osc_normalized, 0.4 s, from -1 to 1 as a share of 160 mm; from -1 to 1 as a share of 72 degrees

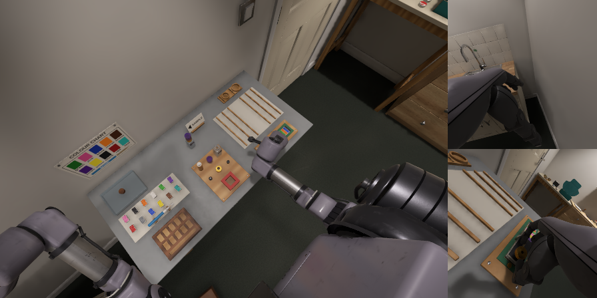R 295 -439 33, -1 0 -100, 14 -99 0, 20, tips 15 22 108, 23 69 109, 5 44 72, -11 40 64, -27 38 57. L 509 394 335, 40 14 -91, 12 -99 -10, 96, tips 15 12 123, 26 -105 124, 5 -106 125, -16 -106 122, -40 -102 103. Base. Camera 200 -39 887, 26 -26 -93, -71 -71 0

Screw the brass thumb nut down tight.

[0.018, -0.005, 0.004, 0.003, 0.002, 0.673, 0.61, 0.000, 0.000, 0.000, 0.000, 0.000, 0.000, 0.000, 0.000, 0.000, 0.001, -0.004, 0.006, 0.001, -0.004, 0.012, 0.000, 0.000, 0.000, 0.000, 0.000, 0.000, -1.00, 0.000, 0.000, 0.000, 0.000, 0.000, 0.000, 0.000, 0.000, 0.000, 0.000, 0.000, 0.000, 0.000, 0.000, 0.000, 0.000, 0.000, 0.000]
